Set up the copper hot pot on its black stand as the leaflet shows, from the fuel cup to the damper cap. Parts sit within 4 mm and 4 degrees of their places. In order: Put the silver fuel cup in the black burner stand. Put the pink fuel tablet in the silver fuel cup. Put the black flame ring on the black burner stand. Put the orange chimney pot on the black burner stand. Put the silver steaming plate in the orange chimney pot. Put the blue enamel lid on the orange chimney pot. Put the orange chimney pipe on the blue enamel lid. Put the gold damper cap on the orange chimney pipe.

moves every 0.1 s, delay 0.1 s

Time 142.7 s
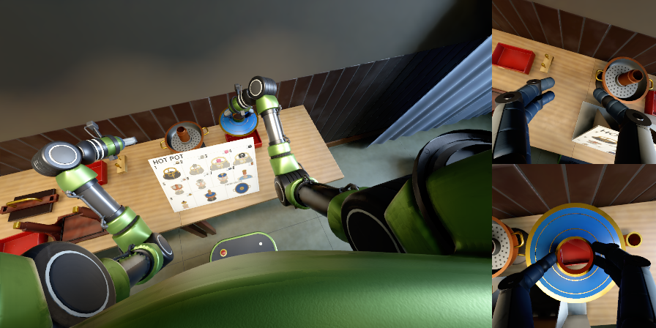C564 R490664393490592537596500528050t500467644i512534646m488535646e539643300 L388646339473582551588500547058t500538646i512463647m488463647e432652249

R434484492500493500500
R434485490500493500500
R434487488501492501500
R434488487501492501500
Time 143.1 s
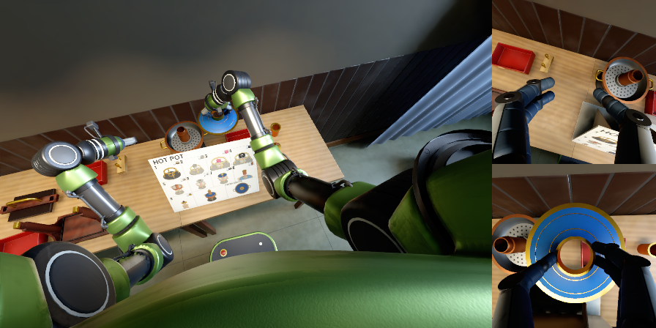C564 R470659391487592536594500535050t500467644i512534646m488535646e528637305 L388646339473582551588500547058t500538646i512463647m488463647e432652249

R435490486501492501500
R437493486500493500500
R441498486500493500500
R448505488500494501500
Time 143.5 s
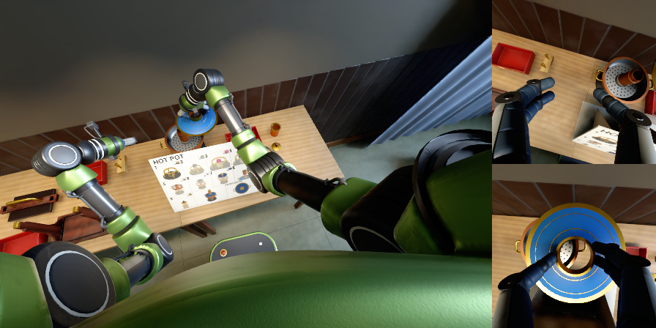C564 R444656386483592535589500545050t500467644i512534646m488535646e517631307 L389646339473582551588500547058t500538646i512463647m488463647e432652249

R457511489500495501500
R470517492500496501500
R482519494
R493515497
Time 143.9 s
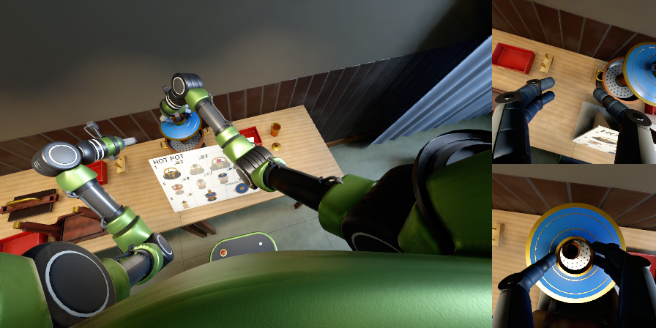C564 R428659383481592534586500550050t500467644i512534646m488535646e509625308 L389646339473582551588500547058t500538646i512463647m488463647e433652249

hold
hold
R501498499500499500500
hold
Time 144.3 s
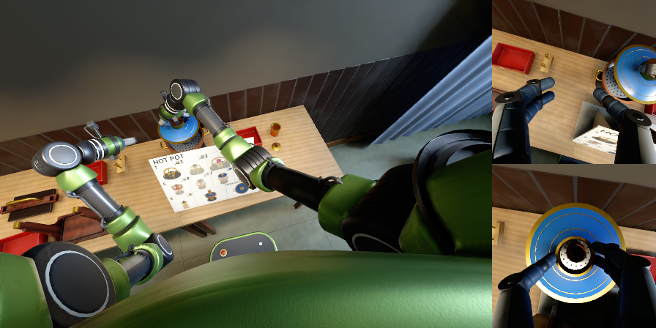C564 R425663382480592534586500551050t500467644i512534646m488535646e508625308 L389646339473582551588500547058t500538646i512463647m488463647e432652249

R501498499
R502500499
R502505499
R502512499500500499500
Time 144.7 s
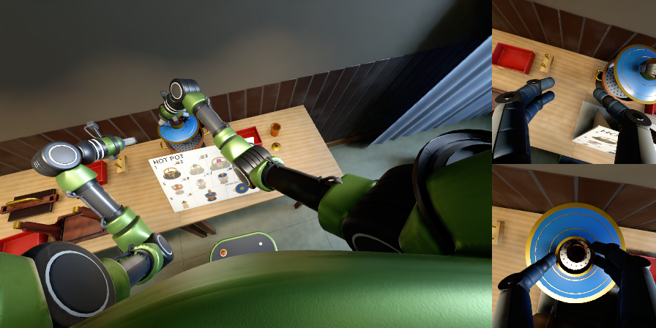C564 R425663383480592533585500552050t500467644i512534646m488535646e508625308 L389646339473582551588499547058t500538646i512463647m488463647e432652249

R502517499500500498500
R502520498t500525493
R502522498
R502524498
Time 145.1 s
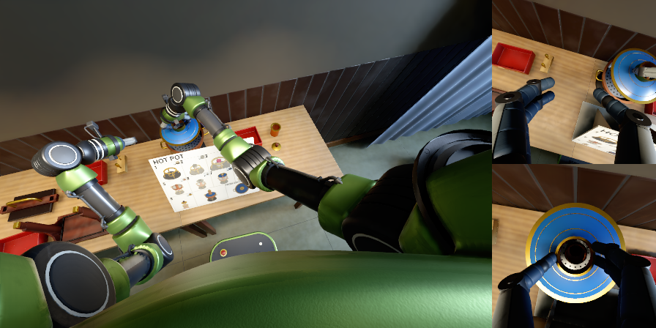C564 R425668383481592533585499552050t500467644i512534646m488535646e508625308 L389646339473582551588500547058t500538646i512463647m488463647e432652249

R501526499
R501525499
R501522499
R502516499
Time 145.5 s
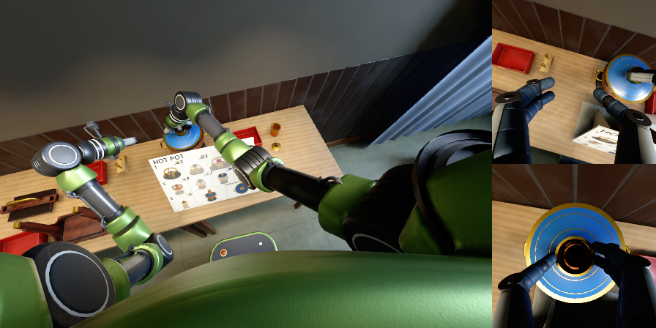C564 R425678382482593533585498552050t500467645i512534646m488535646e508625308 L389646339473582551588500547058t500538646i512463647m488463647e432652249

R502509499
hold
hold
hold
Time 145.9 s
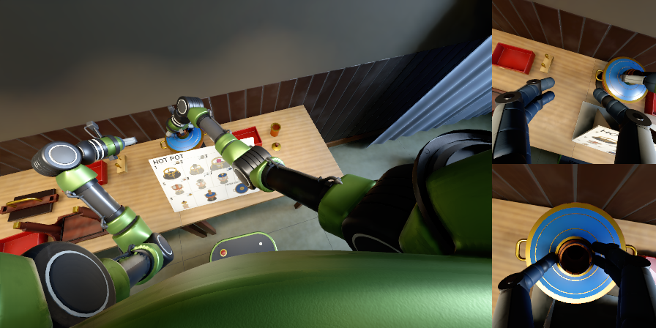C564 R425683383482592533585498552050t500467645i512534646m488535646e508625308 L389646339473582551588500547058t500538646i512463647m488463647e432652249

R501500499t500513498i500488498m500488498
Rt500499500i500499500m500499500
Rt500499500i500501500m500502500
Rt500498500i500503500m500503500
Rt500497500i500504500m500504500
Rt500493500i500506500m500506500
Rt500493500m500507500
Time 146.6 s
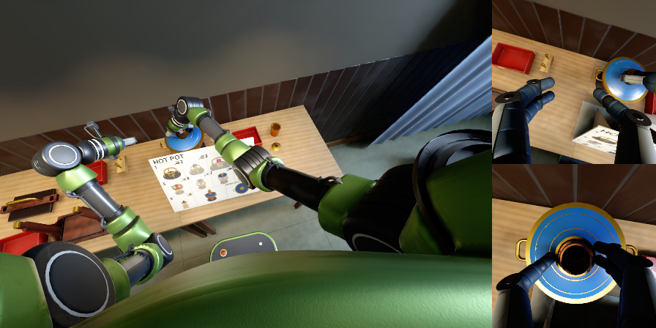C564 R425683383482592533585498552058t500463645i512538647m488538646e508625308 L389646339473582551588499547058t500538646i512463647m488463647e432652249

R502499499m500506500
Rm500502500
Rm500499500
R501495499t500500501
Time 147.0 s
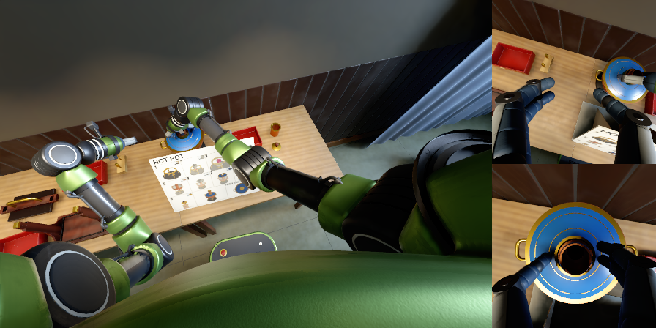C564 R425683382482592533585498552068t500457645i512541647m488544646e508625308 L389646339473582551588500547058t500538646i512463647m488463647e432652249

R501489499
R501481499
R501475499
R501473499
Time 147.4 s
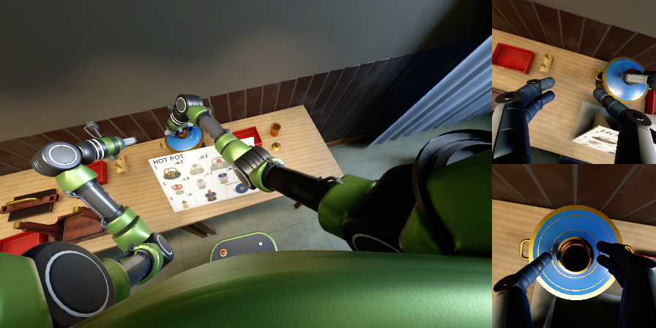C564 R425679382482592533585498552068t500457646i512542647m488542647e508625308 L389646339473582551588499547058t500538646i512463647m488463647e432652249

R501473499
R502478499
R502486499
hold
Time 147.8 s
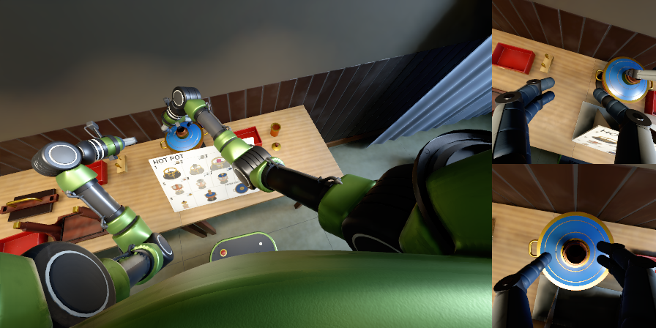C564 R425671382482592533585498552068t500457646i512542647m488542647e508625308 L389646339473582551588500547058t500538646i512463647m488463647e432652249

hold
hold
hold
R501499499
R502499499
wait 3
R512493503500501500500
R523488507501502500500
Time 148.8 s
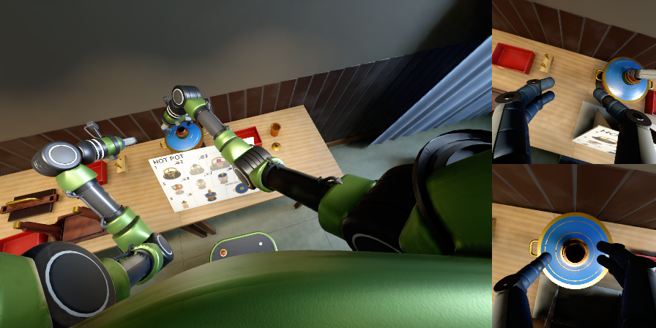C564 R426670382482592533585498552068t500457646i512542647m488542647e508625308 L389646339473582551588500547058t500538646i512463647m488463647e432652249

R538486513502503501500
R549488516502504501500
R558492519502504502500
R562495519503505502500
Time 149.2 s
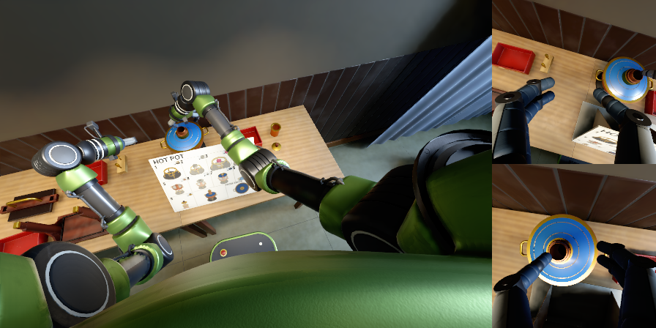C564 R434667386482592535587498550068t500457646i512542647m488542647e514629308 L389646339473582551588499547058t500538646i512463647m488463647e433652249

R563501519503505501500
R563506518503505501500
R563513516503505501500
R563518515503505502500
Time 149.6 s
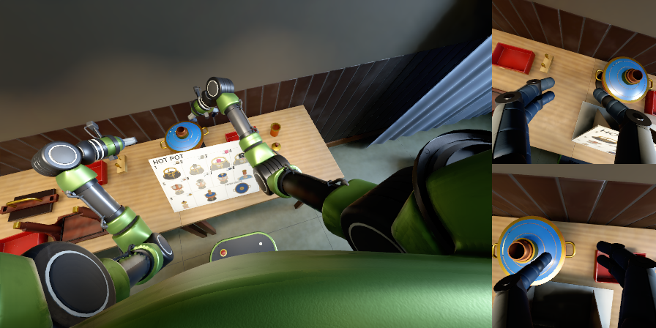C564 R457666393482590539590498544068t500457646i512542647m488542647e525635306 L388646339473582551588499547058t500538646i512463647m488463647e432652249

R561524513503506501500
R560527512503506501500
R559530510503506501500
R559529510503505501500 L501499499
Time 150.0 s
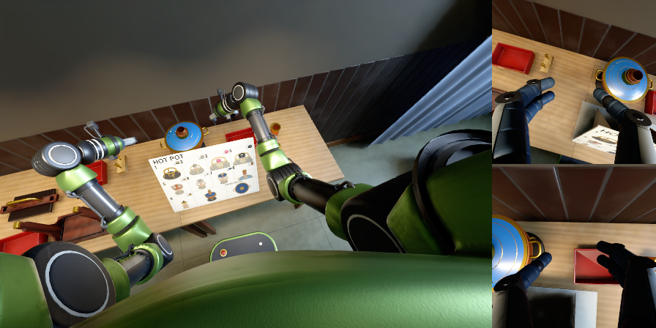C564 R478674398483589543592499538068t500457646i512542647m488542647e535641302 L388646339473582551588499547058t500538646i512463647m488463647e432652249

R559528510503505501500
R560527510503505501500
R561525510503506501500
R561522510504506501500
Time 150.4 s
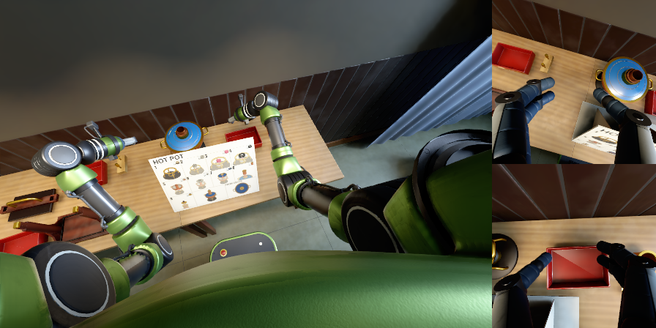C564 R498684402485587547594499533068t500457646i512542647m488542647e543644298 L388646339473582551588500547058t500538646i512463647m488463647e432652249

R562519510504506501500
R562517510504506501500
R560515510503505501500
R556515510503505501500
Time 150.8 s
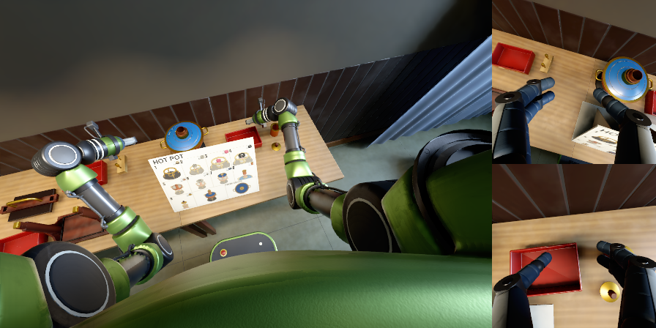C564 R519691406487584552597499526068t500457646i512542647m488542647e550646295 L388646339473582551588500547058t500538646i512463647m488463647e432652249

R549515509502504501500
R542516507502504501500
R532517505502503500500
R523517503
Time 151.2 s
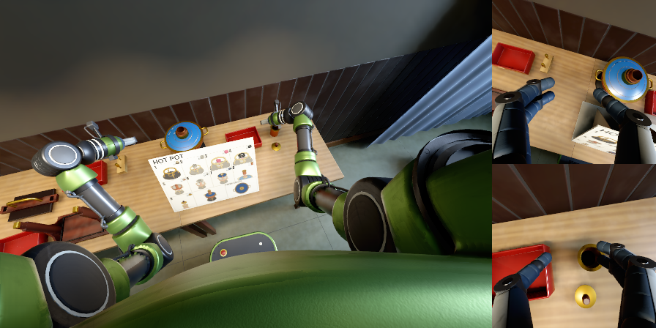C564 R537697410488583555598500521068t500457646i512542647m488542647e555645296 L388646339473582551588500547058t500538646i512463647m488463647e432652249

R513512501
R506506500
hold
hold
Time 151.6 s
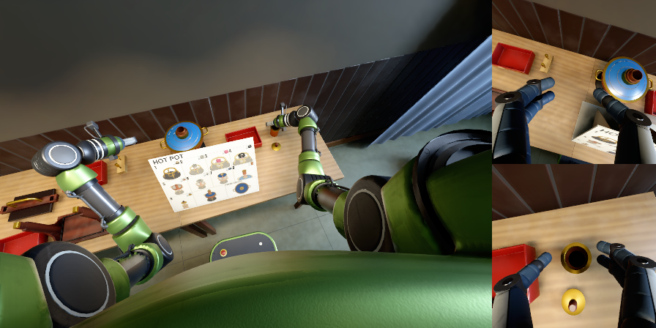C564 R543702411489582556598500520068t500457646i512542647m488542647e557645297 L388645339473582551588500547058t500538646i512463647m488463647e432652249

hold
hold
hold
R499499499
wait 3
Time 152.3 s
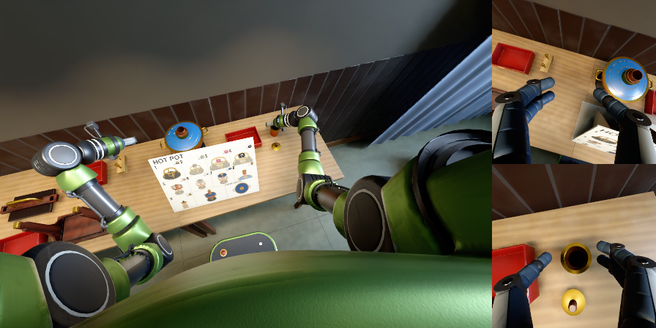C564 R543702411489582556598500520068t500457646i512542647m488542647e557645297 L388646339473582551588500547058t500538646i512463647m488463647e432652249

R501509498
R501520497
R501528497
R501530498500500501500
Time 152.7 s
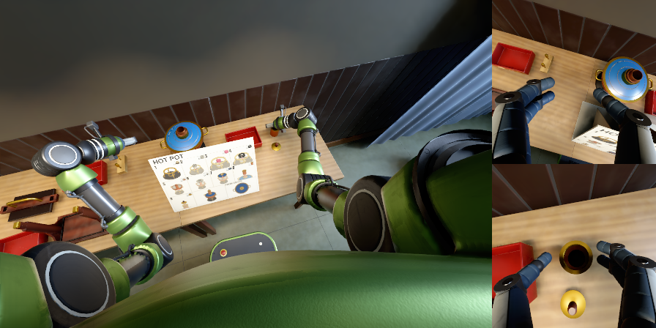C564 R543706411489582556598500520068t500457646i512542647m488542647e557645298 L388646339473582551588500547058t500538646i512463647m488463647e432652249

R501526499
R501521499
R500512499
hold
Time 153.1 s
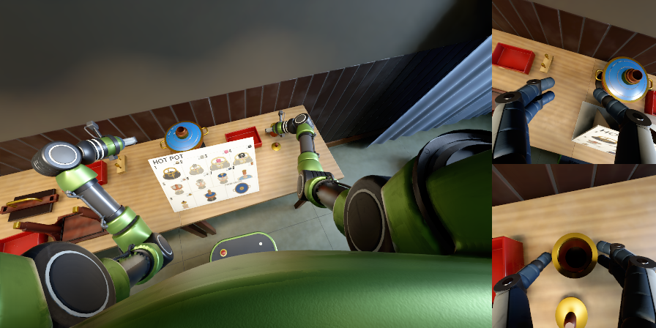C564 R543715410488582556598500520068t500457646i512542647m488542647e558644300 L388646339473582551588500547058t500538646i512463647m488463647e432652249

hold
R500499499t500504500i500496500m500496500
Rt500512500i500488500m500488500
Rm500488500
Rt500512500i500488500m500488500
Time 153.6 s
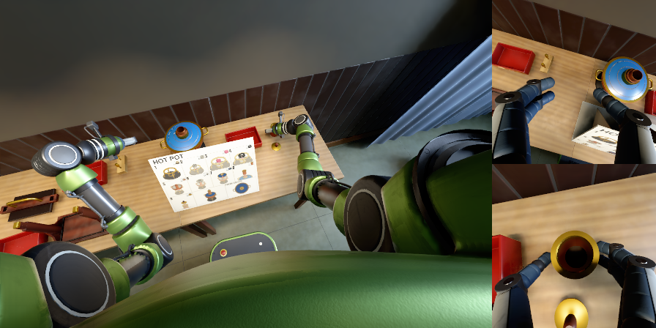C564 R543716410488582556598500520061t500461646i512538647m488539647e558643301 L388645339473582551588500547058t500538646i512463647m488463647e432652249

Rt500502499i500499500m500499500
Rt500507498i500495499m500496499
Rt500512496i500491498m500492498
Rt500517495i500487497m500488497
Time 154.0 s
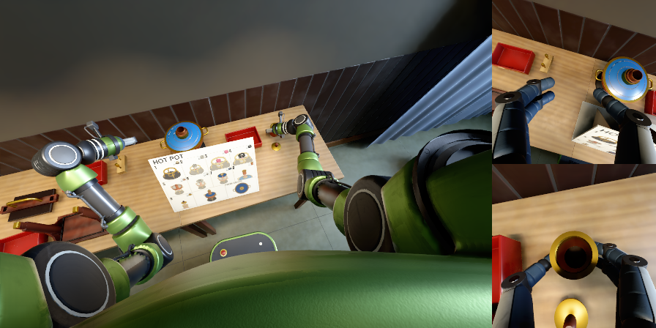C564 R543716410488582556598500520045t500469645i512531647m488531647e558643301 L388646339473582551588500547058t500538646i512463647m488463647e432652249

Rt500515496i500487497m500488497
Rt500515496i500486496m500487497
Ri500486497
hold
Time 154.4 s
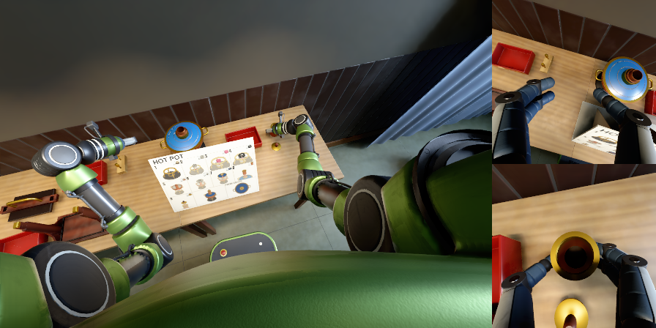C564 R543716410488582556598500520042t500471644i512530646m488530646e558643301 L388646339473582551588500547058t500538646i512463647m488463647e432652249

hold
R496490499
R490481498500499500500
R479471497500497500500
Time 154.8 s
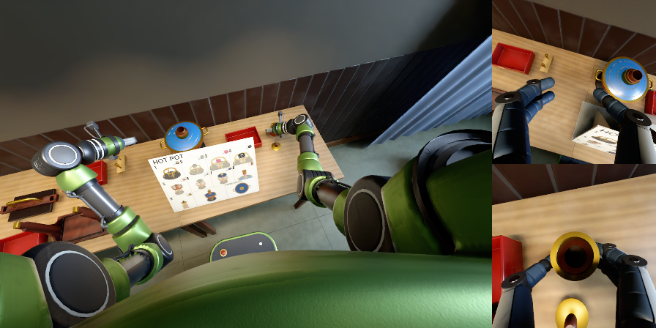C564 R542714410488582556598500520041t500471644i512530646m488530646e558643300 L388646339473582551588500547058t500538646i512463647m488463647e432652249

R469466495500495500500
R459461495500494499500
R453460494500493499500
R449461493500492500500
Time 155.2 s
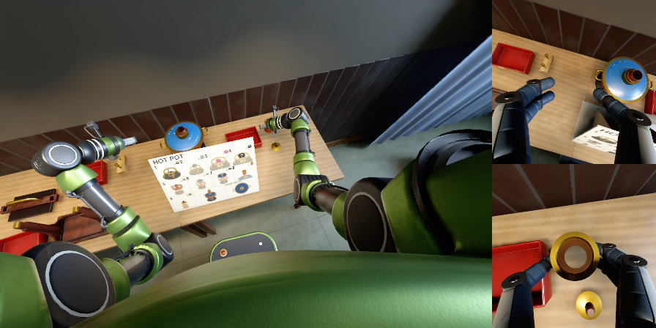C564 R531703409486582555597500525041t500471644i512530646m488530646e555645297 L388645339473582551588500547058t500538646i512463647m488463647e432652249

R447462492500492500500
R446464491500492500500
R445464490500492500500
R445466489500492500500
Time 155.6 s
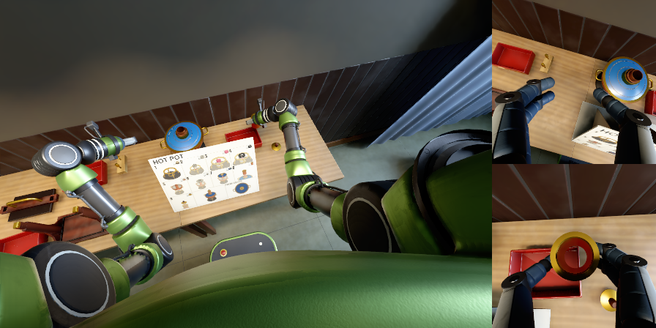C564 R513690407481582553594499534041t500471644i512530646m488530646e550645296 L388646339473582551588500547058t500538646i512463647m488463647e432652249

R444467487500492500500
R444469485500492500500
R444471484500492500500
R444472483500492500500
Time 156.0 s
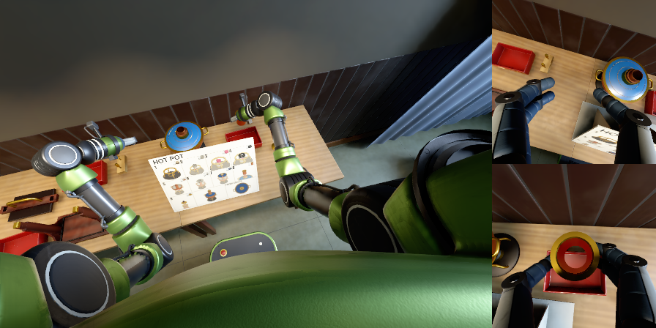C564 R493679402477583551590499543041t500471644i512530646m488530646e544644298 L388646339473582551588500547058t500538646i512463647m488463647e432652249

R443474483500492500500
R442475482500493500500
R441477482500493500500
R441479482500493500500
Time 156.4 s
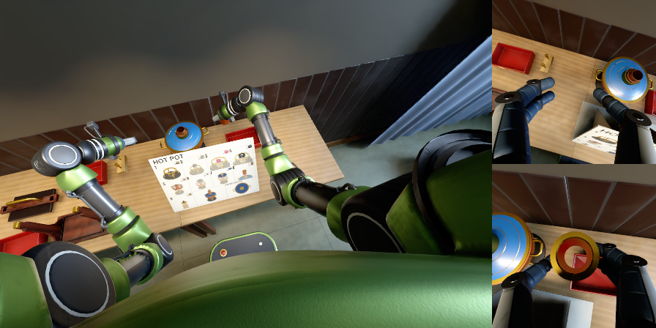C564 R476672398473583549587498550041t500471644i512530646m488530646e537642299 L388646339473582551588500547058t500538646i512463647m488463647e432652249

R441481481499492500500
R440483481499492500500
R441485480500493500500
R443488481500493500500
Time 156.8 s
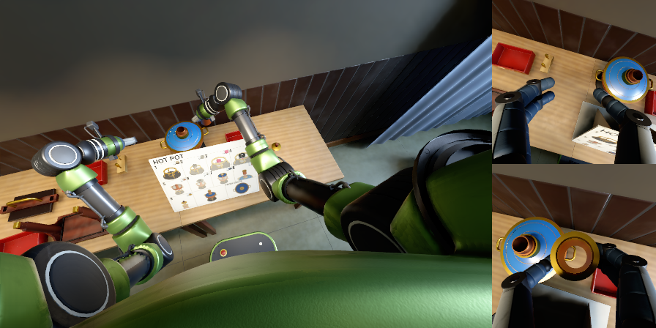C564 R452665391469583546581498558041t500471644i512530646m488530646e528639302 L389646339473582551588500547058t500538646i512463647m488463647e432652249

R447490482500494500500
R452493484500494500500
R459496486500495501500
R467502488500496501500
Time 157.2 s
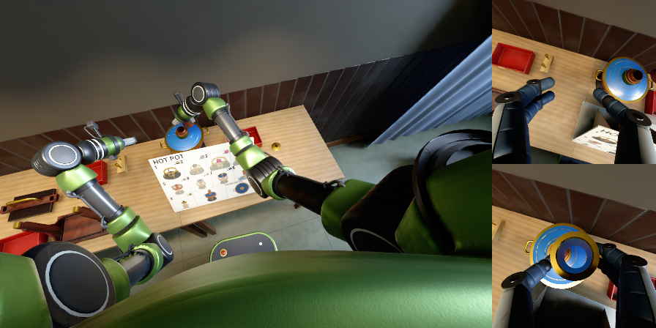C564 R434662385466584544577498564041t500471644i512530646m488530646e519634304 L389646339473582551588500547058t500538646i512463647m488463647e432652249

R476506491
R486506494t500514497i500486496
R494502497500499500500
hold
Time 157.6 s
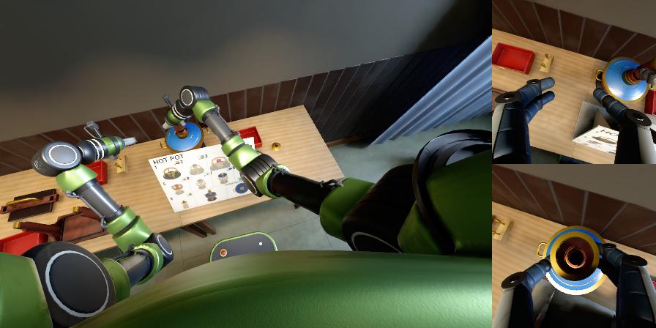C564 R425664382465583542575498566042t500471645i512530646m488530646e514631304 L389646339473582551588500547058t500538646i512463647m488463647e432652249

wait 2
R502499499
hold
R503499499
hold
R503499499
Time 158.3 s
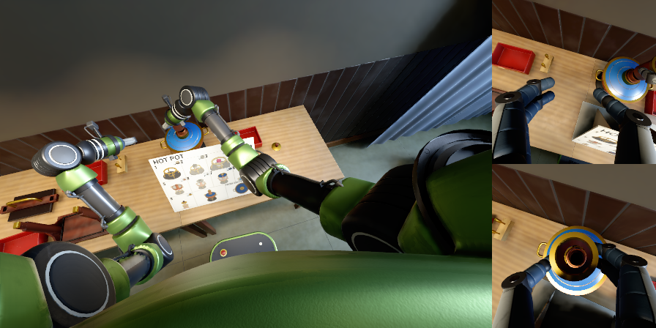C564 R425664382465584542575498566042t500470645i512529646m488529646e513631305 L389646339473582551588499547058t500538646i512463647m488463647e432652249

hold
hold
hold
R502504500499500500500
R502509500498500500500
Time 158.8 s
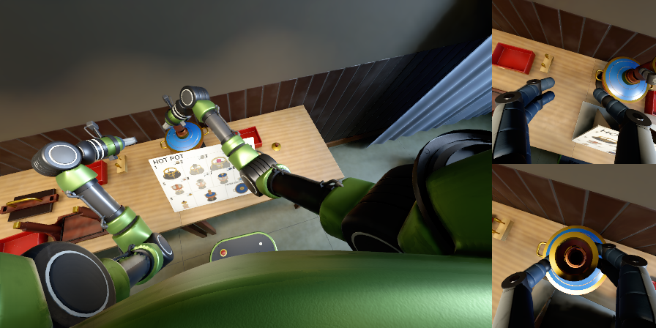C564 R426664382465584542575498566042t500470645i512529646m488529646e514631305 L389646339473582551588500547058t500538646i512463647m488463647e432652249

R502514500
R502516500498500500500
R502515499
R502513499
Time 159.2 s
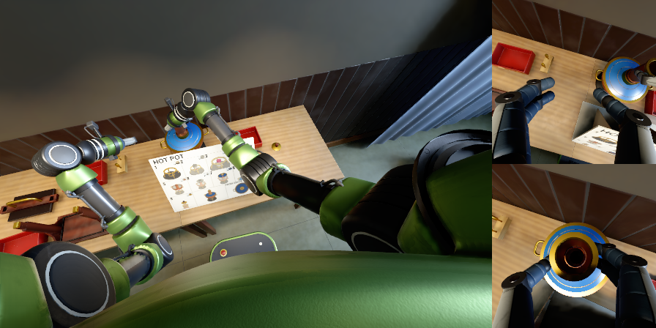C564 R426669383465585540575500566042t500470645i512529646m488529646e514630305 L389646339473582551588500547058t500538646i512463647m488463647e432652249

hold
hold
R501500499
hold
hold
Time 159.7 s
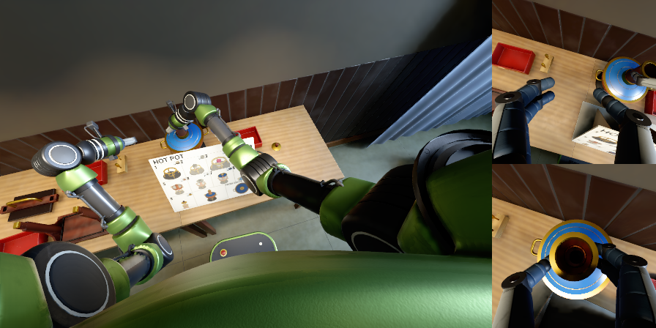C564 R426672383465585540575500566042t500470645i512529646m488529646e514631305 L389646339473582551588500547058t500538646i512463647m488463647e432652249

Rt500511497i500490498m500491498
Rt500504499i500497499m500497499
Rt500499500i500501500m500501500
Rt500498500i500502500m500502500
Rt500497500i500503500m500503500
Rt500496500i500504500m500504500
Rt500493500i500507500m500506500
Ri500505500
Ri500504501
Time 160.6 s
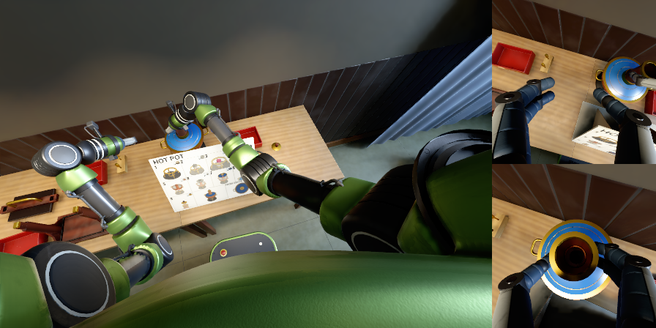C564 R426672383465585540575500566050t500466645i512533646m488533646e514631305 L389646339473582551588500547058t500538646i512463647m488463647e432652249

hold
R501498499t500499501m500501501
R501492499
R501484499
R502475499
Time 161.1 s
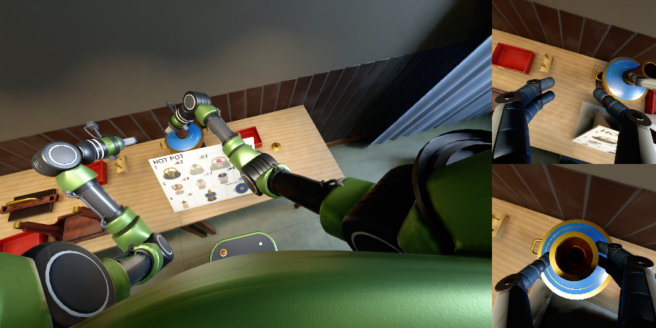C564 R426672383465585540575500566060t500461645i512538647m488537646e514631305 L389646339473582551588500547058t500538646i512463647m488463647e432652249

R502470499
R502469499
R501472500
R501481499
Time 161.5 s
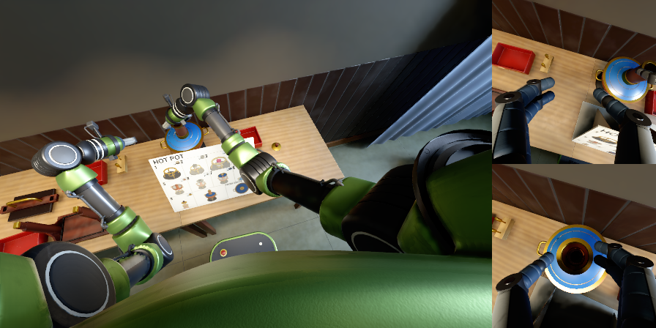C564 R426662383465585540575500566060t500461646i512538647m488538647e513630306 L389646339473582551588500547058t500538646i512463647m488463647e432652249

hold
hold
hold
R510490500500501500500t500504500i500496500m500496500
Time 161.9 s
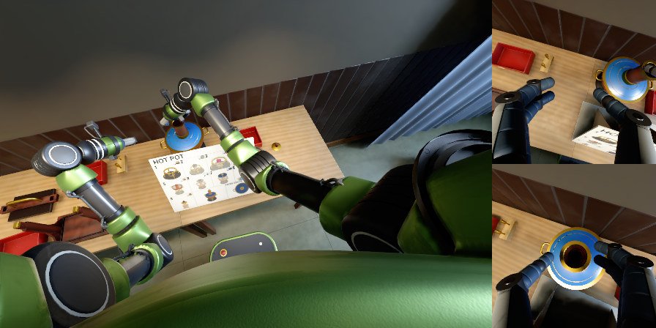C564 R426658382465585540575500566060t500461646i512538647m488538647e513629306 L389646339473582551588500547058t500538646i512463647m488463647e432652249

R520483501499502500500t500512500i500488500m500488500
R538484502498504499500t500512500i500488500m500488500
R551493502497506499500t500512500i500488500m500488500
R563504503497507499500t500504499i500497499m500497499
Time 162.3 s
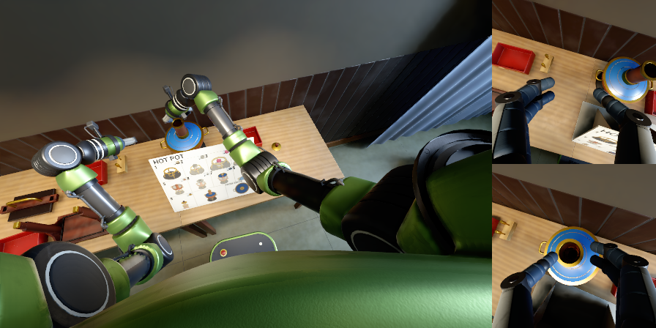C564 R430655383466585540576500565048t500467646i512532647m488532647e515630306 L389646339473582551588499547058t500538646i512463647m488463647e432652249

R566511503497507499500t500509497i500493498m500493498
R567516504497507499500t500503499i500498499m500498499
R566519505497508499500t500508498i500494499m500494499
R565523506497508499500t500499501i500499501m500500501
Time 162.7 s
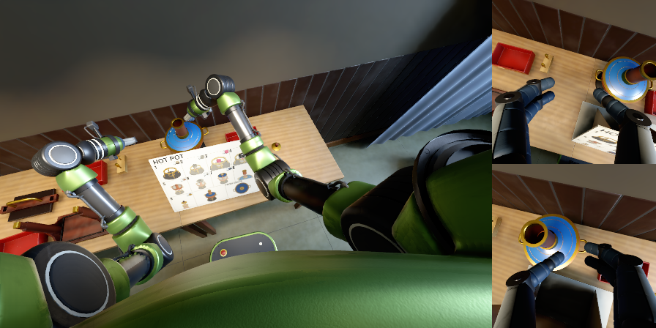C564 R453657384470587539581502558028t500478644i512523646m488522646e526638303 L389646339473582551588499547058t500538646i512463647m488463647e432652249

R563526507497508499500t500502500i500498500m500498500
R562529508497508498500t500497502i500501501m500501501
R561531509497508498500t500498501
R559533510497508498500
